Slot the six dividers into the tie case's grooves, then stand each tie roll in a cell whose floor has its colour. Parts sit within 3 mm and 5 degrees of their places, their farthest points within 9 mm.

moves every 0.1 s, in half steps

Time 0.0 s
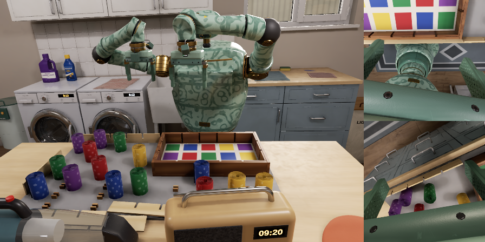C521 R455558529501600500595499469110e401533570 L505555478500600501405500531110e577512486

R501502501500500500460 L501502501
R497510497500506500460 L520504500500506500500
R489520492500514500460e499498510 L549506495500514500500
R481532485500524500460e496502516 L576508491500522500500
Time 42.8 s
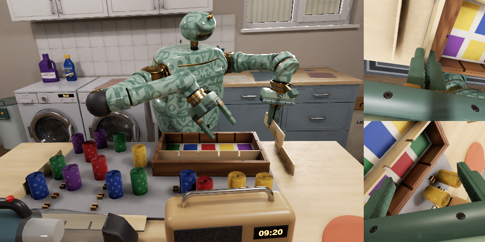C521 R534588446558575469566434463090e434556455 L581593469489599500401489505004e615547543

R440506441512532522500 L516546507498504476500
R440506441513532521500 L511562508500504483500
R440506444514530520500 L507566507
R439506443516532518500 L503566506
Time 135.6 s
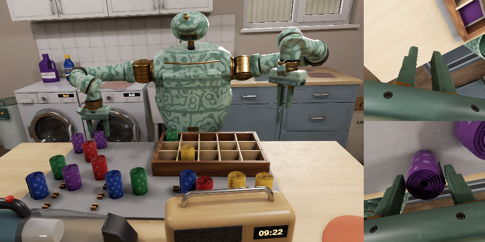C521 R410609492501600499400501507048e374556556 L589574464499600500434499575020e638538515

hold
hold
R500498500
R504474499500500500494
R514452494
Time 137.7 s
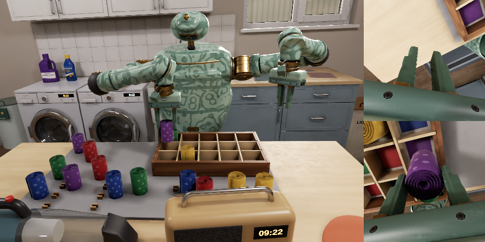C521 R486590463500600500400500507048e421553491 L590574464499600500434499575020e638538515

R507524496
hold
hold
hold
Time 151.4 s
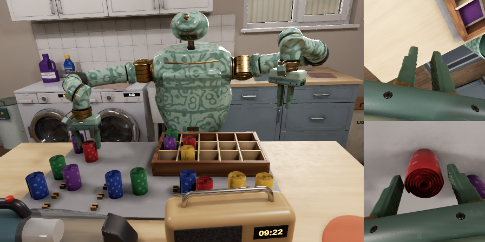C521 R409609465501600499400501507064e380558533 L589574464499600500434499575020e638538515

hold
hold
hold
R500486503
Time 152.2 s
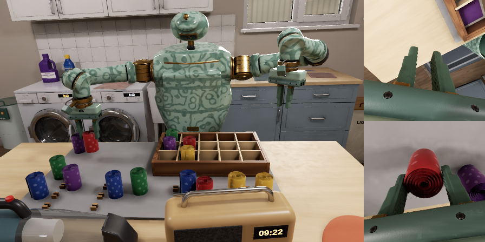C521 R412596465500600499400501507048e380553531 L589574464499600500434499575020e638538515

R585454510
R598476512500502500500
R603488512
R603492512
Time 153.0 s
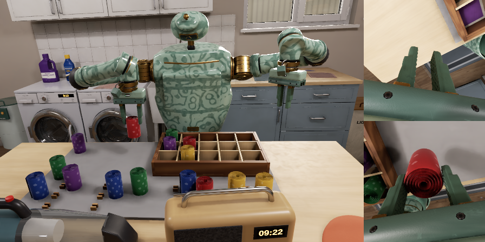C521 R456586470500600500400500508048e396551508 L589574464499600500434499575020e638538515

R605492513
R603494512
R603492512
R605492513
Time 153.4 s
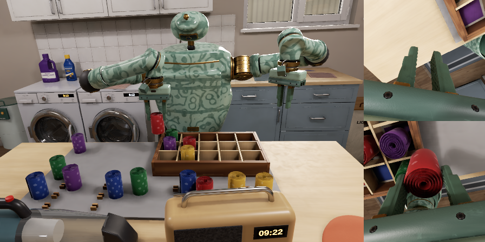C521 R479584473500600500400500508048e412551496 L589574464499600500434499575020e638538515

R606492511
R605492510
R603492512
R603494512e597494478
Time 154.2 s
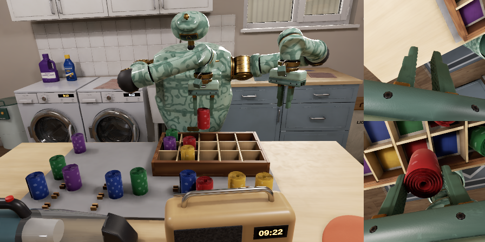C521 R522585478500600500400500508048e452550485 L590574464499600500434499575020e638538515

R521552501
R506538500
R500518500
hold
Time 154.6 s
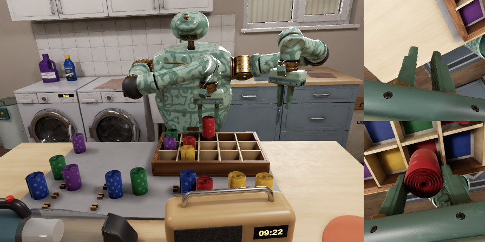C521 R525592479500600500400500508048e454556485 L589574464499600500434499575020e638538515

hold
hold
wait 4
R499522501
R499542501500498500500
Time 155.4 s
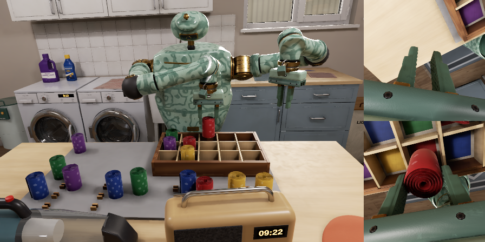C521 R525594479500600500400500508048e454557485 L589574464499600500434499575020e638538515

R499554501
R499554501
R499542501
R500528503
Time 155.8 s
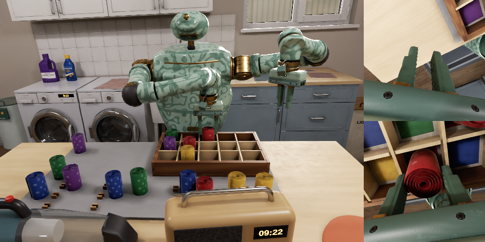C521 R525605479500600500400500507048e453564485 L589574464499600500434499575020e638538515

R501514501
hold
hold
R500502500
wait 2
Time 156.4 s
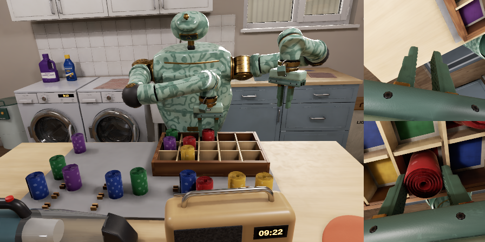C521 R525606479500600500400500507048e453565485 L589574464499600500434499575020e638538515

hold
R500502503500500500515
hold
hold
R500502500
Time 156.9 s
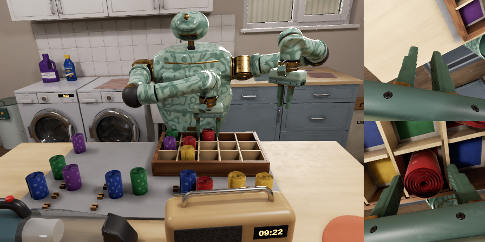C521 R525606479500600500400500507063e453565485 L589574464499600500434499575020e638538515

R500490500
R500462500
R487438502
R460428503
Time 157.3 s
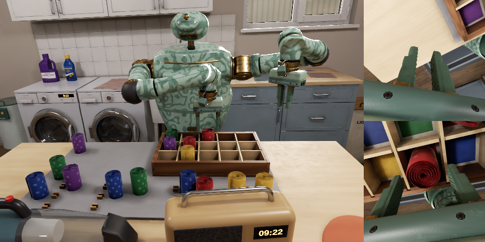C521 R524598479500600500400500507063e452559485 L590574464499600500434499575020e638538515

R431438505
R405470505
R390496504
R386508506500500500500e391508525
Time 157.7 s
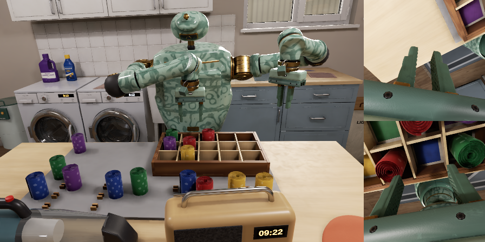C521 R505590479501600500400501507063e434554487 L589574464499600500434499575020e638538515

R386510508e393510535
R384512507
R386512506
R387510507
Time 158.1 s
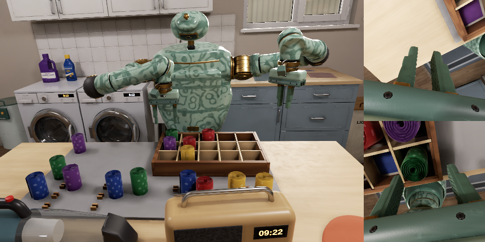C521 R480592480502600499400502507063e411557496 L589574464499600500434499575020e639537515

R386510508
R384510507
R387510507
R386510506
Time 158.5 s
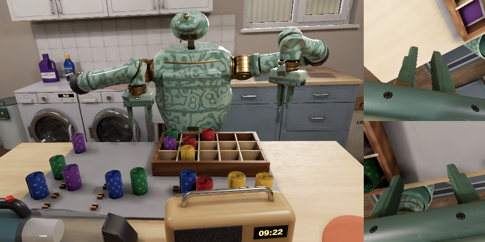C521 R456593481502600499400502507063e391556513 L589574464499600500434499575020e639537515

R387510507
R387510507
R387510507
R388508506
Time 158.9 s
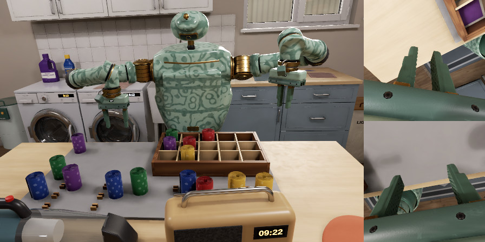C521 R431595482502600499400502507063e379555534 L589574464499600500434499575020e639537515

R388508506
R388510506
R387510507
R390510507
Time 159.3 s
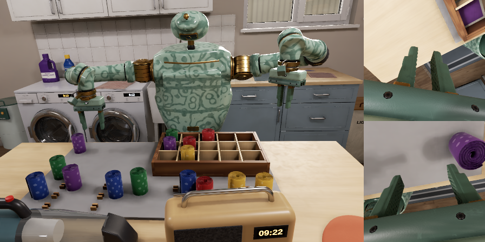C521 R406596483501600499400502507063e375554549 L589574464499600500434499575020e639537515

R404512504
R432522504
R465524502
R486516500
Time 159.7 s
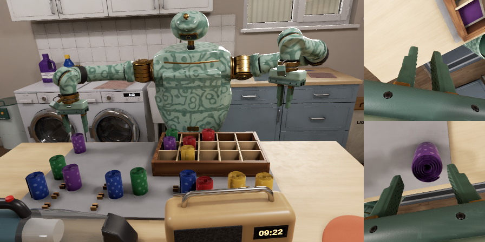C521 R391600484501600499400501507063e374555556 L589574464499600500434499575020e639537515

hold
hold
hold
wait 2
R503502500
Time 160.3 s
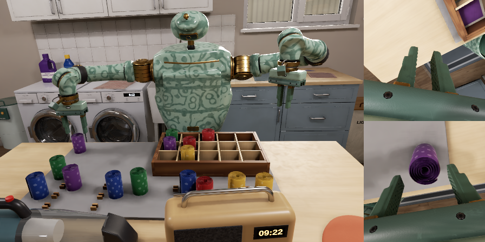C521 R390600484501600499400501507063e374555556 L589574464499600500434499575020e638537515

hold
hold
hold
R499520499
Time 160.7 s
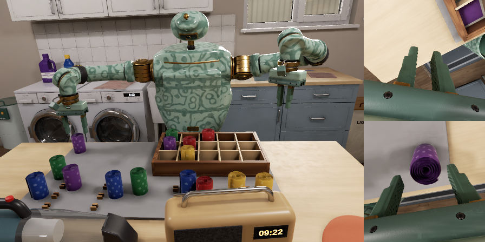C521 R390601484501600499400501507063e374555556 L589574464499600500434499575020e638537515

R497536497501500501500
R497540500
R499536501
R500524503
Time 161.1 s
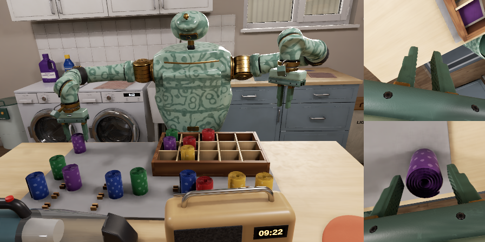C521 R390608484500600500400500507063e374556555 L589574464499600500434499575020e638537515

hold
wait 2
R500502500
R500502500500500500480
hold
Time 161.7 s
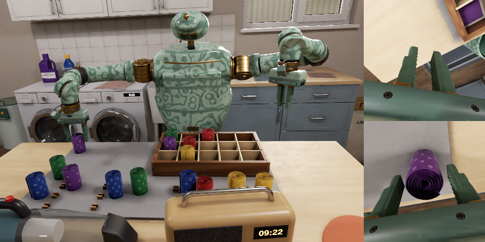C521 R390609484500600499400500507049e374556555 L589574464499600500434499575020e638537515

hold
hold
R501496501500500500494
R503472500
R510446498
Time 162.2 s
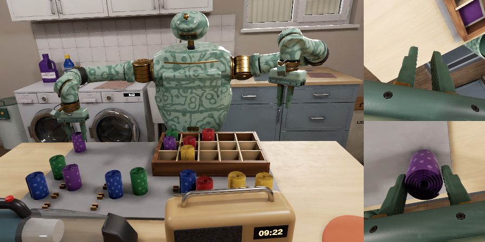C521 R390606483500600500400500507049e374556555 L589574464499600500434499575020e638537515

R539438488
R569444478
R590464471
R601480468
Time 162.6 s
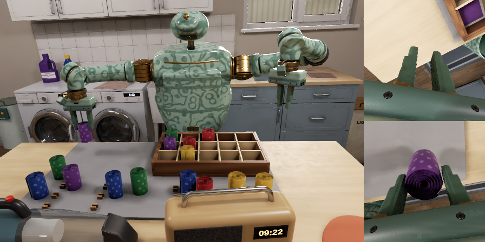C521 R403594479500600500400500507049e375554546 L589574464499600500434499575020e638537515

R604488468
R604490468499500499500
R606490469
R607488468e544488415
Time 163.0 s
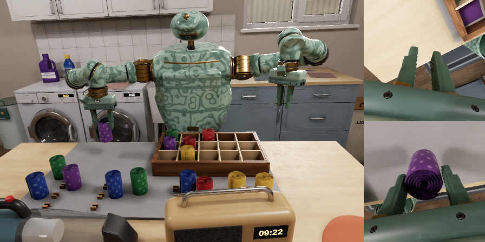C521 R427591472500600500400500507049e382555527 L589574464499600500434499575020e638537515

R606488466
R606488466
R604488468
R604488468
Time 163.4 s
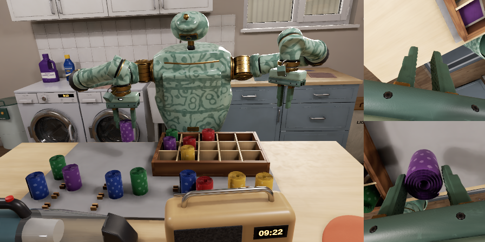C521 R450588465500600500400500507049e395553509 L589574464499600500434499575020e638538515

R604488468
R606488466
R606488466
R604488468
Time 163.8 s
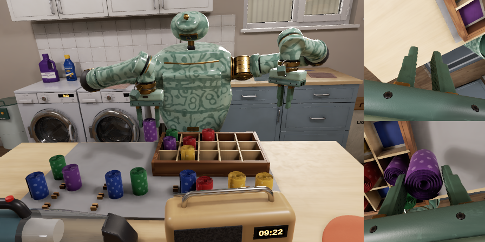C521 R473585457500600500400500507049e413550495 L589574464499600500434499575020e638538515

R604488468
R603488466
R606488466e607484473
R606490466
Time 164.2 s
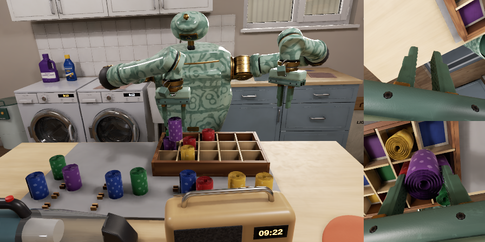C521 R497582450500600501400500507049e436546487 L589574464499600500434499575020e638537515

R603494466
R600502466
R583526472
R559550480
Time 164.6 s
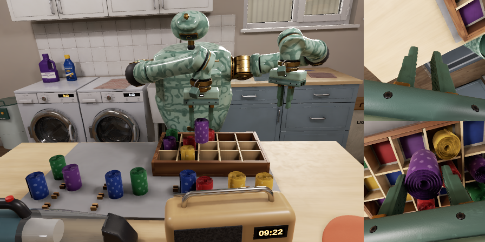C521 R518583444500600501400500507049e460545486 L590574464499600500434499575020e638537515

R532558487
R511552494
R501532499
hold
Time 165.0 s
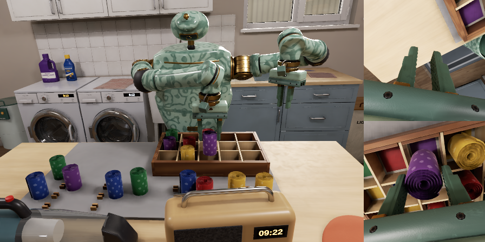C521 R523593442500600500400500507049e465550486 L589574464499600500434499575020e638537515

R497502500
hold
hold
hold
hold
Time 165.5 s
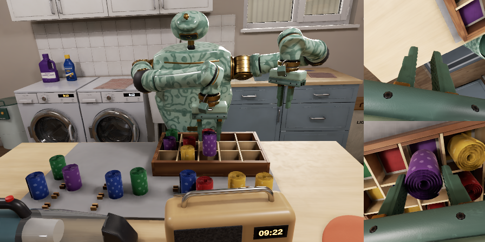C521 R523593442500600500400500507049e465551486 L589574464499600500434499575020e638537515

R497500503
hold
hold
hold
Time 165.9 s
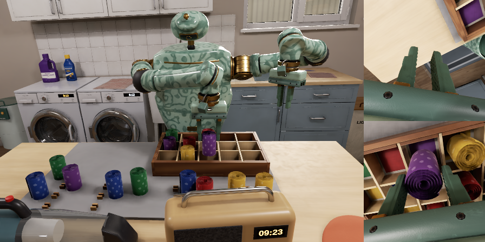C521 R522593442500600500400500507049e465551486 L589574464499600500434499575020e638537515

R500522500
R500542500
R500552500
R499552501
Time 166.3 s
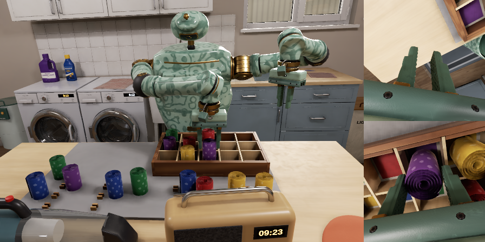C521 R522602442500600500400500507049e464555486 L589574464499600500434499575020e638537515

R499540501
R499526501
R500512500e500510500
Re500506500
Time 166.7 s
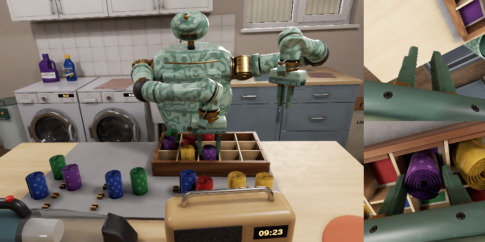C521 R522606442501600500400501507049e464560486 L589574464499600500434499575020e638538515

hold
hold
R500502503
hold
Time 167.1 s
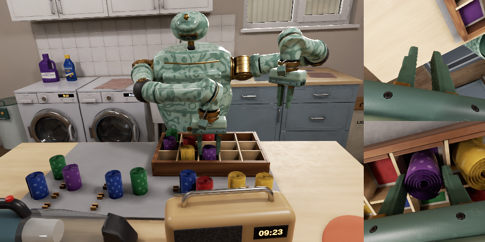C521 R522606442500600500400501507049e464560486 L589574464499600500434499575020e638538515

hold
R500502503
hold
hold
hold
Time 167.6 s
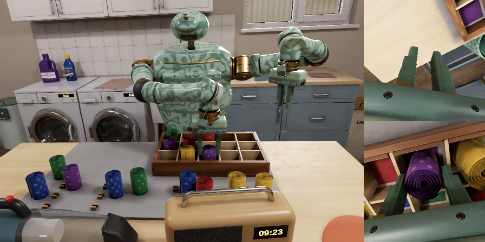C521 R522606442500600500400501507049e464560486 L589574464499600500434499575020e638538515

R500502500501500499515
hold
hold
hold
R500486503
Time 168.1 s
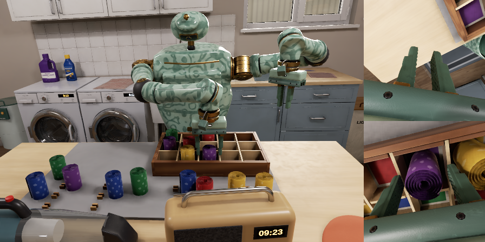C521 R522606442501600500400501507064e464560486 L589574464499600500434499575020e638538515

R500456503
R487432502
R465422499
R435440498
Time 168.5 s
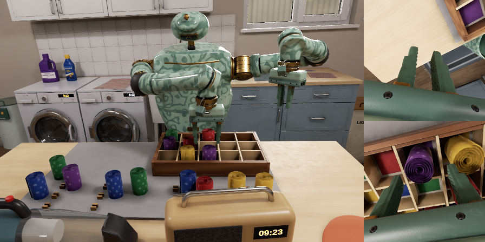C521 R519593442501600500400501507064e461552485 L590574464499600500434499575020e638538515

R408478500
R392504498
R388510497
R387510498
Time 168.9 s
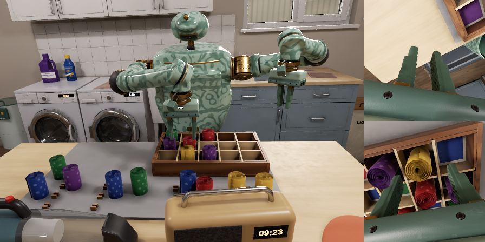C521 R497591441501600500400501507064e440551486 L589574464499600500434499575020e638538515

R385510500e411506519
R387510498
R388510497
R390512498
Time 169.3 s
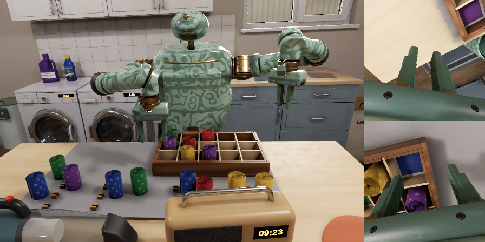C521 R472592440501600500400501507064e421553491 L589574464499600500434499575020e639537515

R390510498
R387508498
R388508500
R390508498
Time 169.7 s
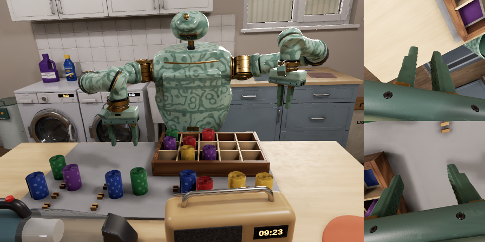C521 R448594440501600500400501507064e406553499 L589574464499600500434499575020e639538515

R391508497
R388510497
R390510498
R390508498499500501500
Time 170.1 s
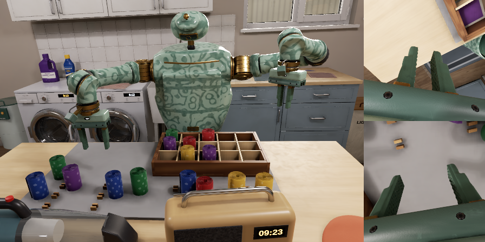C521 R424596439501600500400501507064e397552507 L589574464499600500434499575020e639538515

R390508498e476498524
R392508498e483500517
R394508497
R411512497
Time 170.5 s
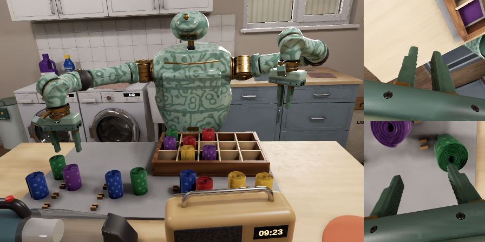C521 R399597438501600499400501507064e393552511 L589574464499600500434499575020e639538515

R441522498
R470524499
hold
hold
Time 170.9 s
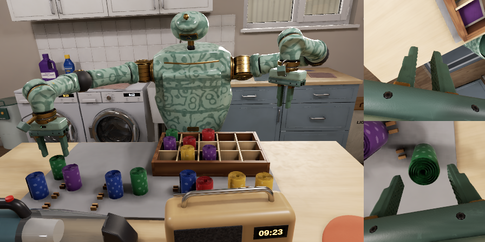C521 R391601438501600499400501507064e393553511 L589574464499600500434499575020e638538515

hold
hold
hold
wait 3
R501518499
